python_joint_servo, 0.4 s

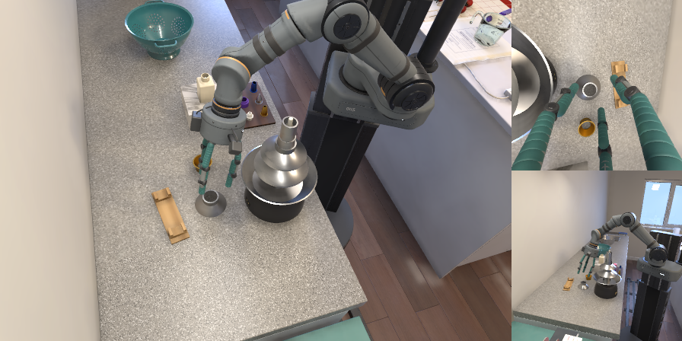R joints -26 94 41 89 12 47 6, 451 -344 122, 32 -9 -94, 91 -23 33, 74. Torso joints 864. Base. Camera 978 -176 912, -60 -7 -80, -21 97 8
arm.servo_j([-0.458, 1.649, 0.723, 1.545, 0.208, 0.827, 0.113])
arm.gripper.move(0.074)
torso.move(0.864)
base.move(0.000, 0.000, 0.000)

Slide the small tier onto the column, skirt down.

arm.servo_j([-0.463, 1.665, 0.789, 1.535, 0.276, 0.780, 0.019])
